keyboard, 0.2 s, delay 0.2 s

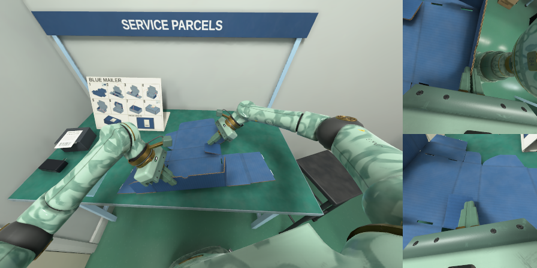R 44 489 413, -68 70 -21, -29 1 96, 0. L -94 428 196, 51 85 -14, -2 -15 -99, 2. Base. Head -15 46. Camera 585, 0 72 69, 100 0 0

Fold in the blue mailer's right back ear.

R> d38 r22 s6 k1 e2 j3 z27 L> x2
